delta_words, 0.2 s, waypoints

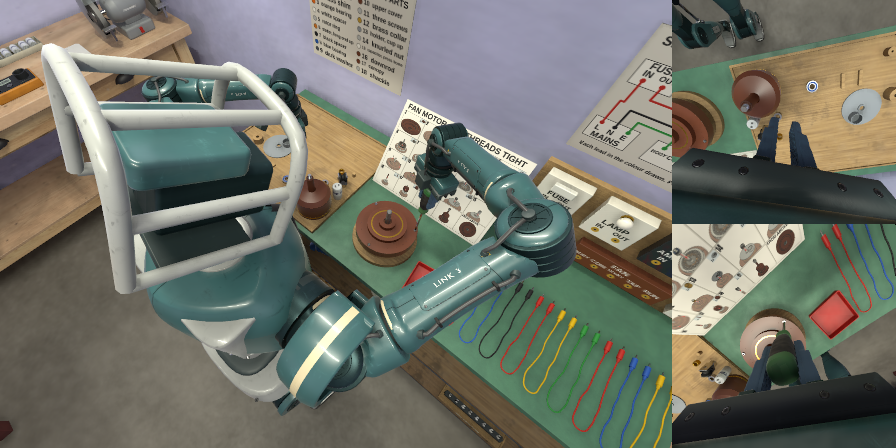R 218 686 488, 0 100 0, 38 0 -93, 29. L -142 695 694, 0 100 0, -41 0 91, 17. Base. Camera 928, -3 85 52, 100 3 0

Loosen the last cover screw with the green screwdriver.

R left 1 down 3 ccw 50 close 28 L up 1 near 1 ccw 1 B499500500
